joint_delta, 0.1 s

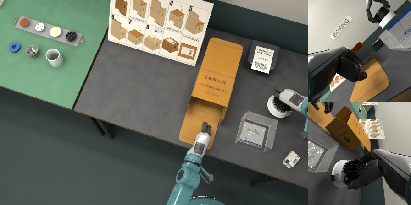R joints 43 66 -46 118 45 -61 7, 495 -326 998, 21 -31 -93, 82 57 0, 73, tips 15 3 126, 21 90 126, 4 91 125. L joints 5 7 -36 96 -19 -14 25, 469 -24 871, 58 -34 -74, -64 38 -67, 26, tips 15 -26 124, 21 -67 125, 4 -67 125. Torso joints 369. Base. Camera 226 233 2102, 31 -6 -95, -21 -98 0

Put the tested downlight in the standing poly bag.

R512462499586431372620485t501525499i499479499m500493500 L500500500501500500500499t500500500i500499500m500501500
